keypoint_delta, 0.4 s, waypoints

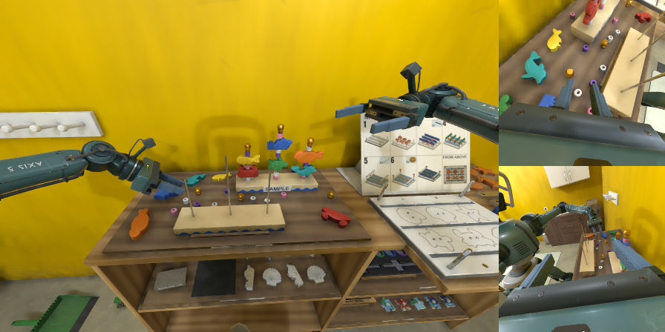R 257 111 399, -97 16 -18, -19 -1 98, 110. L -220 326 414, 70 66 28, 37 0 -93, 32. Base. Camera 409, 0 52 86, 100 0 0

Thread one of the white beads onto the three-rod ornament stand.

R500500500 L510509502496504502495504501 B500500500
